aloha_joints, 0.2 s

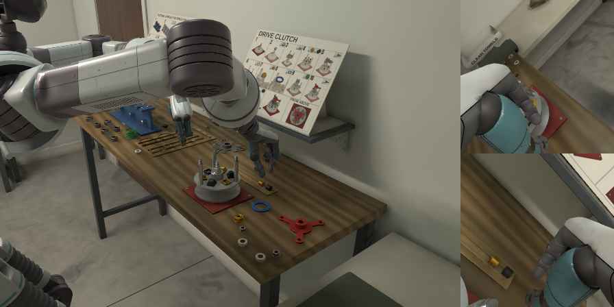R joints -35 125 34 115 49 -46 71, 714 -342 110, 4 -18 -98, 100 8 3, 9, tips 21 37 153, 24 79 155, 8 54 93. L joints 110 32 -89 113 101 -61 -30, 552 -79 173, 7 8 -99, 27 96 9, 8, tips 21 -38 153, 23 -79 155, 9 -54 93. Torso joints 491. Base. Camera -63 -1185 702, 54 73 -42, 80 -60 0
[1.913, 0.566, -1.561, 1.967, 1.764, -1.064, -0.521, 0.07, 0.021, -0.038, 0.153, 0.023, -0.079, 0.155, 0.009, -0.054, 0.093, -0.606, 2.180, 0.602, 2.006, 0.851, -0.801, 1.246, 0.07, 0.021, 0.037, 0.153, 0.024, 0.079, 0.155, 0.008, 0.054, 0.093, 0.491, 0.000, 0.000, 0.000]

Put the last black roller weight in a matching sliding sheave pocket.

[1.883, 0.709, -1.573, 2.033, 1.730, -1.000, -0.452, 0.07, 0.021, -0.037, 0.153, 0.023, -0.078, 0.155, 0.009, -0.054, 0.093, -0.704, 2.247, 0.663, 1.960, 0.802, -0.893, 1.387, 0.07, 0.021, 0.037, 0.153, 0.024, 0.079, 0.155, 0.008, 0.054, 0.093, 0.492, 0.000, 0.000, 0.000]
